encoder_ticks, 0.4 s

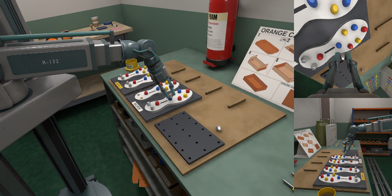R joints -51 81 29 29 -10 -63 113, 443 436 85, 32 15 -93, 79 50 36, 17. Torso joints 706. Base. Camera 740 -208 525, -46 70 -54, 87 47 -12
1462,2973,29,29,1931,1335,3333,17,706,0,0,2048

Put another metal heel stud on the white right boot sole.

1273,2946,22,22,1724,1173,3265,0,706,0,0,2048
